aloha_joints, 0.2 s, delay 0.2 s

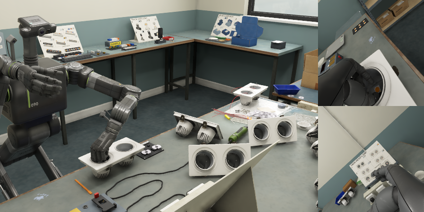R joints 76 29 -14 122 40 -94 110, 530 -153 1241, 56 80 -21, 81 -58 -4, 96, tips 15 -12 123, 21 106 124, 4 106 125, -13 107 122, -28 104 102. L joints 78 27 -73 86 96 -67 -41, 505 15 828, 1 0 -100, 3 100 0, 9, tips 15 -30 124, 15 -65 125, 6 -44 72, -9 -40 65, -21 -39 58. Torso joints 211. Base. Camera 1499 -721 1572, -62 69 -37, 74 67 1
[1.369, 0.474, -1.272, 1.494, 1.671, -1.170, -0.708, 0.10, 0.015, -0.030, 0.124, 0.015, -0.065, 0.125, 0.006, -0.044, 0.072, -0.009, -0.040, 0.065, -0.021, -0.039, 0.058, 1.320, 0.498, -0.245, 2.125, 0.703, -1.649, 1.911, 1.00, 0.015, -0.012, 0.123, 0.021, 0.106, 0.124, 0.004, 0.106, 0.125, -0.013, 0.107, 0.122, -0.028, 0.104, 0.102, 0.211, 0.000, 0.000, 0.000]

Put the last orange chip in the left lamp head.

[1.440, 0.480, -1.264, 1.513, 1.714, -1.209, -0.668, 0.12, 0.016, -0.028, 0.124, 0.015, -0.064, 0.125, 0.006, -0.044, 0.072, -0.009, -0.040, 0.065, -0.021, -0.039, 0.058, 1.324, 0.498, -0.245, 2.124, 0.704, -1.651, 1.912, 1.00, 0.015, -0.012, 0.123, 0.021, 0.106, 0.124, 0.004, 0.106, 0.125, -0.013, 0.107, 0.122, -0.028, 0.104, 0.102, 0.210, 0.000, 0.000, 0.000]
